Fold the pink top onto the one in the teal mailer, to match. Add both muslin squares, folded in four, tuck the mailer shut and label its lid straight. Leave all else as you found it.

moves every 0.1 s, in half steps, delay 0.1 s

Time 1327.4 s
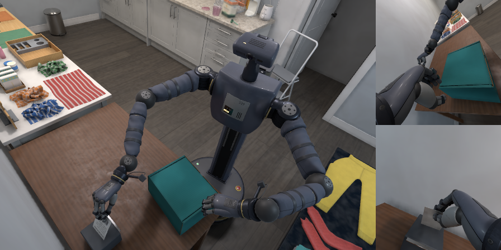C545 R441721340491579439444445438000t515541624i524551626m506552625r490542556l478541551e465671461 L544705346476597509590526465031t515476624i521430625m504430626r487429622l472428609e645681365

R504472507496502504500e492484511
R503472505e494480510
R504474504496500502500e494484510
R504480504
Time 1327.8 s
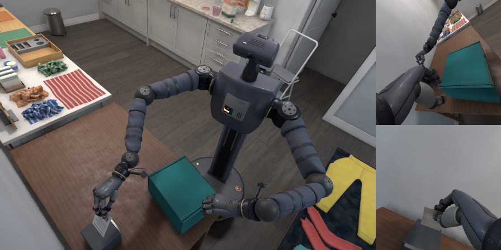C545 R442715341488577437444442440000t515541624i524551626m506552625r490542556l478541551e463668463 L544704347476597509590526465031t515476624i521430625m504430626r487429622l472428609e645681365

R503490501498500501500
R500498500
hold
Rt501511496i498492496r499501499
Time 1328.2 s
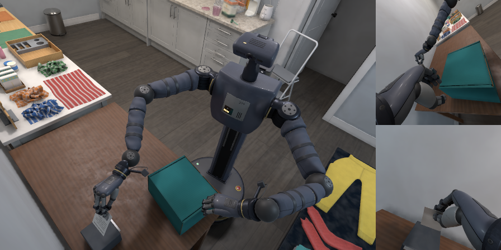C545 R442713342488576436445442441000t515541624i524551626m506552625r490542556l478541551e463667463 L544704347476597509590526465031t515476624i521430625m504430626r487429622l472428609e645681365

R513490509498500501500
R537474524496502500500
R553462534494504501500
R558460536494504501500e483478529
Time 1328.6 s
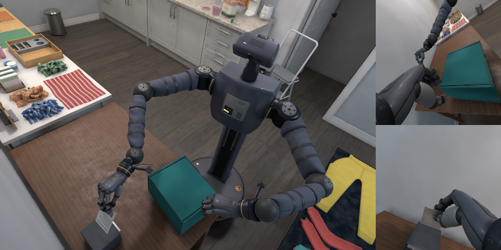C545 R448709346487574434444440443000t515541624i524551625m506552625r489543556l478542551e460665468 L544704346476597509590526465031t515476624i521430625m504430626r487429622l472428609e645681365

R560460535494504501500e488476526
R560462535495504498500e490482521
R562468534496504500500e493486517 Le498506501
R567482536496506502500e498492505
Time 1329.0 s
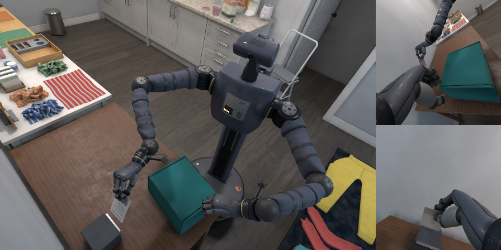C545 R460701352485571432442437447000t515541624i524551625m506552625r489543556l478542551e458662472 L544704346476597509590526465031t515476624i521430625m504430626r487429622l472428609e645681365

R570494536496506502500
R572496536497506504500
R572498536497506504500e506502486
R573496535497504504500e510500479
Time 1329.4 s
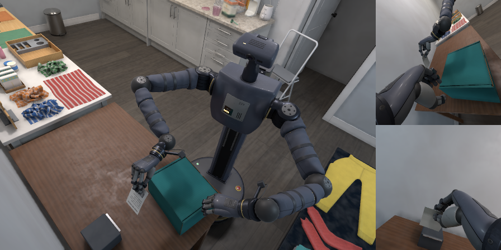C545 R477699361479569431441434452000t515541624i524551625m506552625r489543556l478542551e458662472 L544704347476597509590526465031t515476624i521430625m504430626r487429622l472428609e644682365

R572496536497504504500e512504476
R572498536497506504500e512506474
R569500535497506504500e517506467
R566504534496504502500
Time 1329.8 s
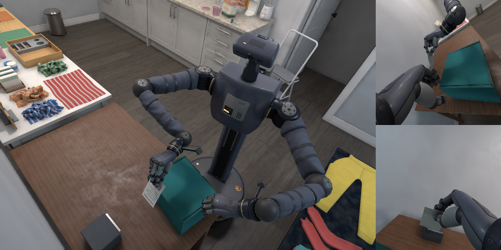C545 R490698368475567430441432456000t515541624i524551625m506552625r489543556l478542551e460662468 L544704347476597509590526465031t515476624i521430625m504430626r487429622l472428609e644682365

R564508533498504501500
R562508534499506503500e523516461
R562508534499506503500e528512457
R562508534499504503500e532516457
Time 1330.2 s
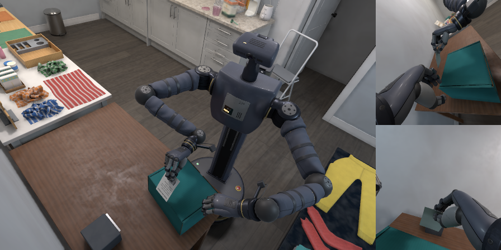C545 R504700376472565430441430459000t515541624i524551625m506552625r489543556l478542551e465665460 L544704347476597509590525465031t515476624i521430625m504430626r487429622l472428609e645682365

R553510529499502503500e529522465
R539514525498502501500e526518471
R530518520498502501500e520516477
R527518518499500503500
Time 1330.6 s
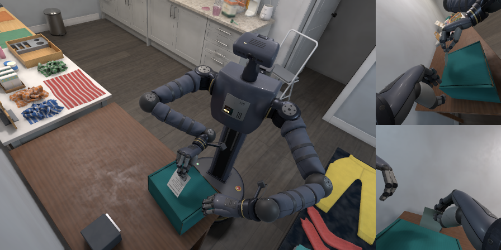C545 R514702382469564430441429461000t515541624i524551625m506552625r489543556l478542551e470669453 L544704347476597509590526465031t515476624i521430625m504430626r487429622l472428609e644682365

R521514514
hold
hold
R500500500
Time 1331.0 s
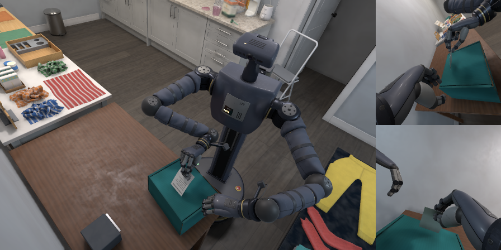C545 R518705384469564429442428461000t515541624i524551625m506552625r489543556l478542551e473672450 L544704347476597509590526465031t515476624i521430625m504430626r487429622l472428609e644682365

hold
R500504500498500501500
R501510502496502504500
R503514501494502505500e505536502
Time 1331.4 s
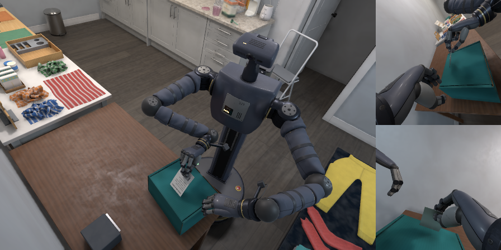C545 R518706384468562429443427463000t515541624i524551625m506552625r489543556l478542551e474673449 L544704347476597509590526465031t515476624i521430625m504430626r487429622l472428609e644682365

R501516502492502506500e500580522
R495516503495504507500e497586530
R495514503e502558521
R498512501497500504500e503534514
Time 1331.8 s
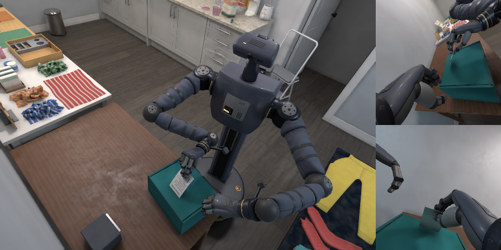C545 R517709384464558427445424466000t515541624i524551625m506552625r489543556l478542551e474687454 L544705347476597509590525465031t515476624i521430625m504430626r487429622l472428609e645682365

R502512499e503522510
R504512503498500501500e504520507
R505512506e505524506
R508512507e507524505
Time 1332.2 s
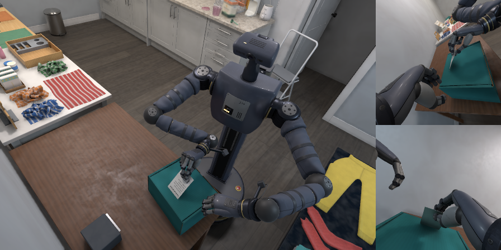C545 R518711385463557427446423467000t515541624i524551625m506552625r489543556l478542551e475692456 L544705346476597509590526465031t515476624i521430625m504430626r487429622l472428609e645682365

R511510508e509524504
R511512508e508526507
R510514506e507526510
R508516507502500499500e507524510
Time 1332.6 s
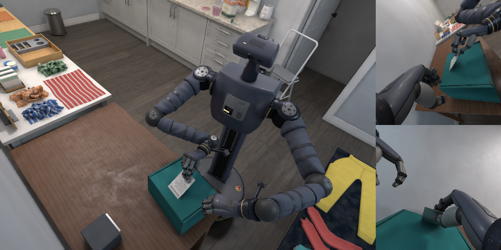C545 R520714386463557427446423467000t515541624i524551625m506552625r489543556l478542551e476698457 L544704346476597509590526465031t515476624i521430625m504430626r487429622l472428609e645682365

R508514507501500497500t500510496i498493497m500493496e507524510
R504510504e506520508
hold
R500502500
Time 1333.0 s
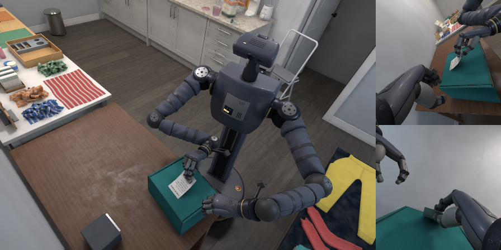C545 R521716387464558427445423467000t515541624i523551625m507552625r489543556l478542551e477701458 L544705347476597509590526465031t515476624i521430625m504430626r487429622l472428609e645682365

hold
R501500502
R501502502502500499500 L487504509499502498500t500495500i500504500m500506500r500505500l500505500
R501504502e502512508 L463510525497506495500
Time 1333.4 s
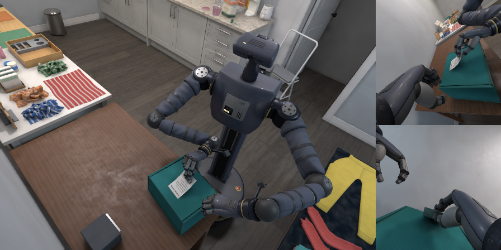C545 R522717387464558427445424466000t515541624i523551625m507552625r489543556l478542551e477702459 L543705347476597509590525464030t515476624i521431625m504431626r487430622l472429609e644682365

R502508504504500498500e505520513 L447514538496508493500t500495500i500505500m500506500r500505500l500505500
R500510504503500496500e503520514 L440514541498508492500t500496500i500505500m500505500r500505500l500505500
R502508504e502518513 L440514541498508492500t500496500i500505500
R504508503501500497500e504518512 L444514540496508493500t500497499i500501499m500502499
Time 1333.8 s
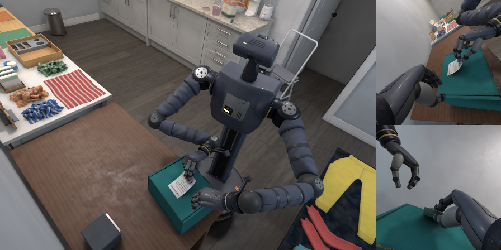C545 R522718388465560428444425465000t515541624i523551625m507552625r489543556l478542551e478706461 L531708356483598508589519458017t515470624i521438625m504438626r487437622l473436609e632682363

R504508503503500496500e505518513 L446516540495508491500t501490497i500505498m500503498
R501506502e505518513 L450520543495506491500t500497500i500501500m500501500
R501506502502498499500e505518513 L453522544495506491500t500492498i500505500m500502500
R501508502504500498500e505518513 L455522545495508491500t501488496i500507498m500504499
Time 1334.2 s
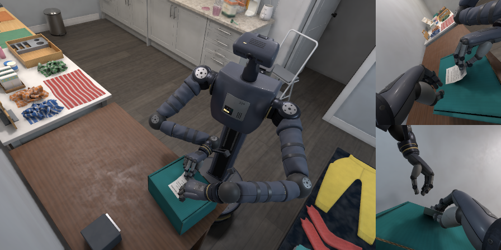C545 R522720388466562429442427464000t515541624i523551625m507552625r489543556l478542551e479710464 L520712365490599506588512453008t516463623i521441625m504440625r487438622l473436609e621681363

R503508501503500496500e506518512 L457522544494508492500t499504501i500498500m500499500
R503506501e506518512 L455522545494508492500
R501506502501500497500e506516512 L463522537495506491500t499510503i500495502
R501504502e506516512 L475524526496502493500
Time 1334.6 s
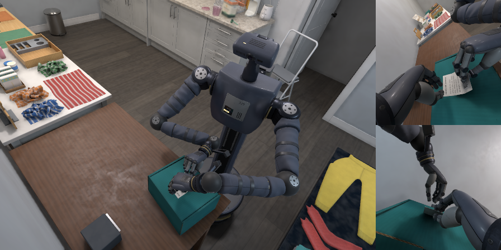C545 R523722388467563430441428463000t515540624i523551625m507552625r489543556l478542551e480713466 L512717373496600503585505448010t515465624i521440624m504440625r487438622l473436609e612681365

R501504502502500499500e506516512 L487526518
R503504501502500499500e506516512 L490526516496500497500
Re505512511 L495522512
L496514506
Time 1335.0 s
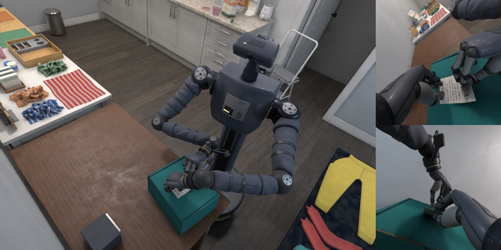C545 R523723389468565431440430462000t515540624i523551625m507552625r489543556l478542551e482717469 L509723377500600500585500448013t515467624i521439625m504439625r487438622l473436609e606682366

L499510503
L500508500
L500508500
L498508501
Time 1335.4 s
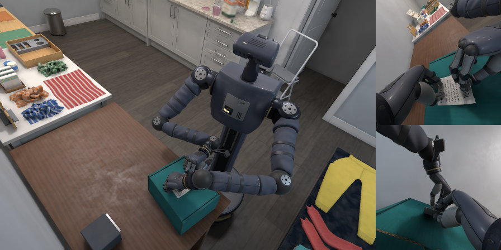C545 R523723389468564431440429462000t515540624i523551625m507552625r489543556l478542551e482717469 L509725377500600500585500448013t515467624i521439625m504439625r487438622l473436609e606683367

L499508503
Rt502511497i499494498
hold
hold
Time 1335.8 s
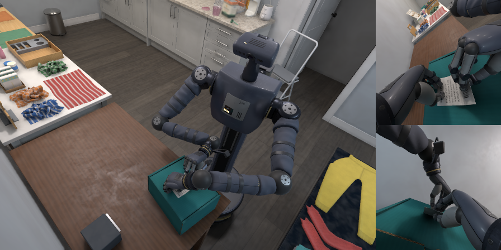C545 R523722389468564430440429462000t515541624i524551625m507552625r489543556l478542551e482717469 L509725377499600500585500448013t515467624i521439625m504439625r487438622l473436609e606684367

hold
R501498502t500505498i499497499m499496498
R501496502t500500499i499500500m500499500e506510508 Lt501500500i500499500
R501494502t500498500i500502500m500501500e508516512
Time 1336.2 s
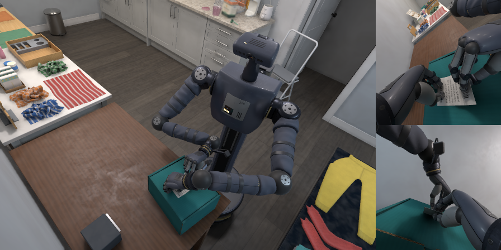C545 R523722389468564431440429462000t515540624i524552626m506552625r489543556l478542551e483718470 L509725377499600500585500448013t515467624i521439625m504439625r487438622l473436609e606684367

R504496504t500497500i500503500m500503500e510516511
R506494508t500497500i500504500m500504499e512516510
R510492511t500492500i500510500m500508500r500499502l500499501e512516510
R511492512t500483500i500516500m500515500r500498506l501498505e512516510
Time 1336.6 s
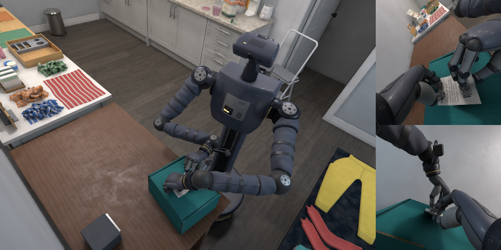C545 R524721390468565431440429462004t515536624i524555625m507556625r489543556l478542551e484720472 L508725377500600500585500448013t516467624i521439625m504439625r487438622l473436609e606684367

R512492514t500482499r500499504l500499504e513516512
R512494519500498500500t501485499r501497504l501498504e510516515 Lt498500501
R512494523t501490499r500499505l501499504e507516519
R511494526499496498500l501499504e506516521 L502504499
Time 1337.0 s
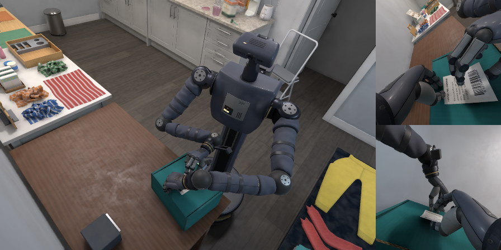C545 R526720393468565430441429462037t515518623i524570625m507570625r490539562l479539556e487724475 L509725377500600500585500448013t516467625i521439625m504439625r487438622l473436609e606684367

R508494525t500497500e505516522 Lt498501500
R507496523500496500500t500501500r500500502e505514524
R503496523t500503501e505514527 Lt499502500
R482490527504498498500t500504501e491508540
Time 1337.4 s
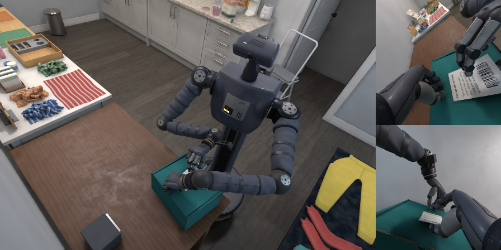C545 R528719398471564429441430460040t515516623i524570625m507570625r490540566l479539559e488727479 L509725377500600500585500448012t515467625i521439625m504439625r487438622l473436609e606684367

R459482530504498496500t500504501e470494547
R446478532504498496500t500504500l500500501e454480546
R444480531504498496500t500504500e449470546 Lt498503500
R431484524505498493500t500504500e443460556
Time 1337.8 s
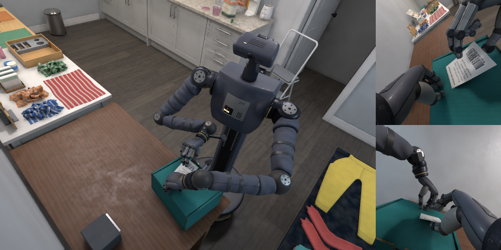C545 R519715405474567431440433457035t515520624i524570625m507570625r490540566l479539560e483726488 L509725377500600500585500448013t515467625i521439625m504439625r487438622l473436609e606684367

R416490516505500493500t499503500e437448566
R409492515505500493500e438438572
R409490515506500495500e441430574 Li500501500
R409490515506500495500e448424575
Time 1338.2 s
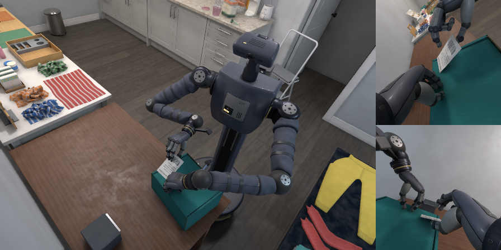C545 R499713410478572434436438454032t515524624i524570625m507570625r490540566l479539560e467711506 L509725377500600500585500448014t514468624i521439625m504439625r487438622l473436609e606684367

R408492513505500493500
R413494510505500493500 Lt499501500
R418496506506500495500
R421496504506500495500t500499500
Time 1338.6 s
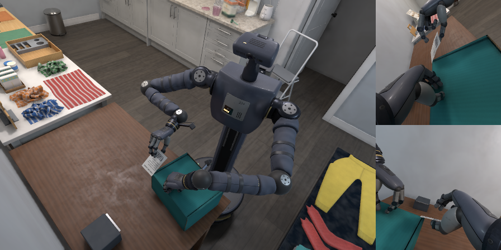C545 R480712412482576437434444451032t515524624i524570625m507570625r490540566l479539560e460695521 L508725377499600500585500448014t514468624i521439625m504439625r487438622l473436609e606684367

R421496504506502495500 Lt500501500
R421496504504502496500
R426498504504500496500
R454498503503500496500 Lt500500501
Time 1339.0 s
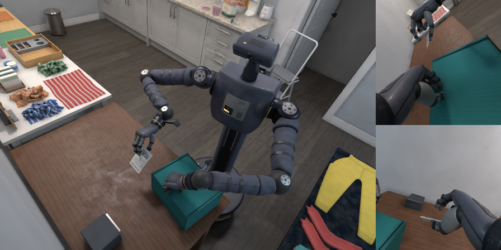C545 R463711413485579441431448449032t515523624i524570625m507570625r490540566l479539560e458685530 L508725377499600500585501448014t514469624i521439625m504439625r487438622l473436609e606684367

R485498501t501499501
Lt501494499i500503499m500501500
Lt501499500i500499500m500500501
Li500499500
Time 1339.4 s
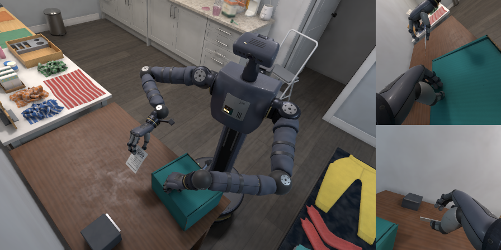C545 R462711413485579441431449449033t515522625i524570625m507570625r490540566l479539560e458683531 L509725377500600500585500448011t515467624i521441625m504440625r487438622l473436609e606684367

Lt500501500m500499500
R500502500t500501499
R502504499
hold
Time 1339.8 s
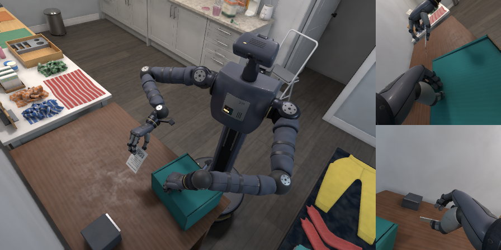C545 R462711413485579441431449449033t515523624i524570625m507570625r490540566l479539560e458684531 L509725377500600500585500448013t515467624i521439625m504439625r487438622l473436609e606684367

hold
Lt500501500
Lm500499501
R506494499 L502498499
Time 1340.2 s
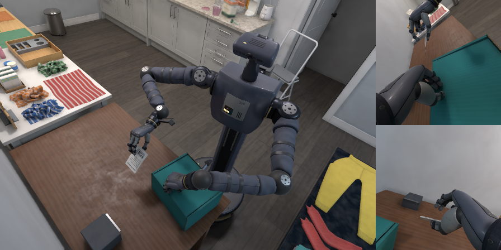C545 R462711413485579441431449449032t515523624i524570625m507570625r490540566l479539560e458684531 L509725377500600500585500448013t515467624i521439625m504439625r487438622l473436609e606684367

R520482499499502498500 L503486496
R532470497t499500500e495504482 L505472493
R538466496497504499500e494506474 L507466492
R547468492496504497500 L521464487501498502500
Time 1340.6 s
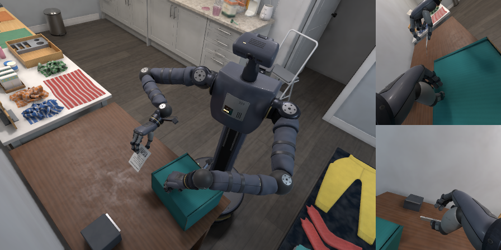C545 R468706413485579440429449451032t515523624i524570625m507570625r490540566l479539560e457685527 L510721376500600500585500448014t515468624i521439625m504438626r487438622l473436609e607681366

R568470479496506497500 L549462473505494506500
R584472467496506497500 L574460460508490512500
R593472462498508496500e513564370 L585462455509488513500
R589476464499506498500e523552368 L579464458509488513500
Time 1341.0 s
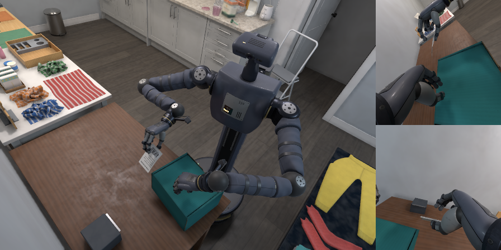C545 R484700407484578439426450456032t515523624i524570625m507570625r490540566l479539560e458697506 L523712369492600504588509454014t515468624i521439625m504438626r487438622l473436609e623681363

R578490468499504498500e531542384 L562474464505492511500
R566502471500504500500t501500500e535536401 L549484469504494507500
R562506471500504500500e539528409 L543486469504494507500
R563506470500504500500e544524413 L544486467505494509500
